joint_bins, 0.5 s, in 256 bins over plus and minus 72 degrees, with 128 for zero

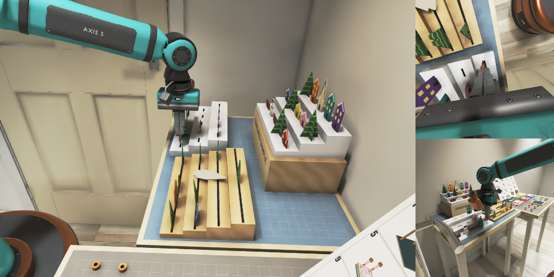R joints -39 4 104 0 71 -66, 546 392 74, 0 0 -100, -96 -27 0, 1. Camera 837 -242 475, -26 81 -53, 95 32 2

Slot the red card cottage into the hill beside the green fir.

128 128 129 128 126 128 0
